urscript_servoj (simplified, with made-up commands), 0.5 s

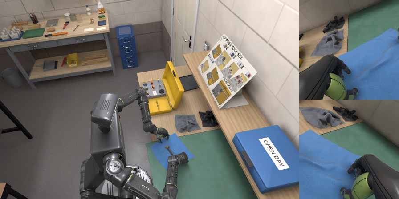R joints 71 41 -98 107 43 -45 68, 467 -68 21, -11 20 -97, 94 34 -4, 26, tips 15 18 124, 15 75 125, 6 44 74, -10 40 67, -21 39 59. L joints 68 42 -105 127 20 -82 122, 397 113 22, 5 -22 -97, -94 -33 3, 26, tips 15 -18 124, 15 -75 125, 6 -44 75, -10 -40 66, -22 -39 60. Torso joints 424. Base. Camera 207 -699 1397, 8 68 -73, 98 -18 -6
right: servoj([1.2382, 0.7162, -1.7168, 1.8609, 0.7522, -0.7927, 1.1857])
right: rq_move(187)
right: set_thumb([0.015, 0.018, 0.124])
right: set_index([0.015, 0.075, 0.125])
right: set_middle([0.006, 0.044, 0.074])
right: set_ring([-0.010, 0.040, 0.067])
right: set_little([-0.021, 0.039, 0.059])
left: servoj([1.1864, 0.7400, -1.8275, 2.2208, 0.3569, -1.4290, 2.1220])
left: rq_move(186)
left: set_thumb([0.015, -0.018, 0.124])
left: set_index([0.015, -0.075, 0.125])
left: set_middle([0.006, -0.044, 0.075])
left: set_ring([-0.010, -0.040, 0.066])
left: set_little([-0.022, -0.039, 0.060])
set_torso([0.424])
set_base([0.000, 0.000, 0.0000])

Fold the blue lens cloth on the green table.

right: servoj([1.2204, 0.7077, -1.7183, 1.8398, 0.7382, -0.7780, 1.1849])
right: set_thumb([0.015, 0.019, 0.125])
right: set_middle([0.006, 0.043, 0.074])
right: set_little([-0.022, 0.039, 0.059])
left: servoj([1.1680, 0.7351, -1.8338, 2.2014, 0.3360, -1.4158, 2.1258])
left: rq_move(187)
left: set_ring([-0.010, -0.041, 0.066])
left: set_little([-0.021, -0.039, 0.059])
